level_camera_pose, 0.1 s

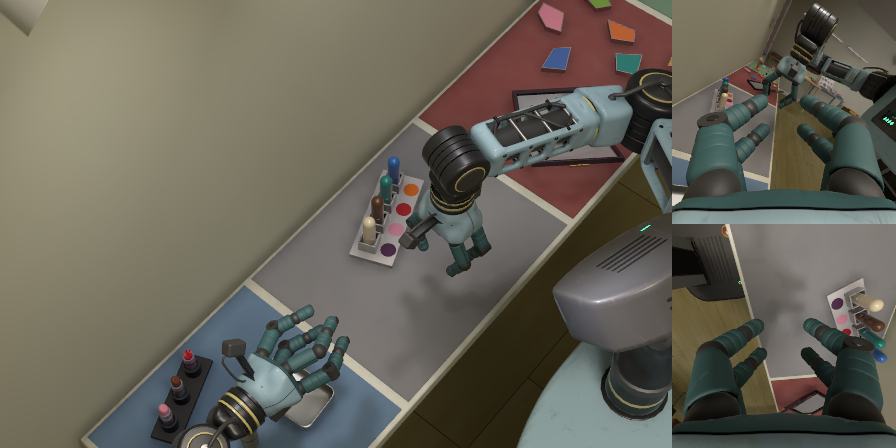R 108 1359 810, -1 100 1, -68 -1 73, 40, tips 19 -28 131, 19 28 131, -19 28 131, -19 -28 131. L -65 1275 641, 67 0 74, 64 -50 -58, 32, tips 19 24 131, 19 -24 131, -19 -24 131, -19 24 131. Base. Camera 2288, -3 85 53, 100 4 0
R527840452499600501432499573040t500500500i500500500m500500500r500500500 L484819410567500574564450442032t500500500i500500500m500500500r500500500 B500500500

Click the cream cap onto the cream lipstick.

R531840450501600500432501574040m500501499 Lr500499500
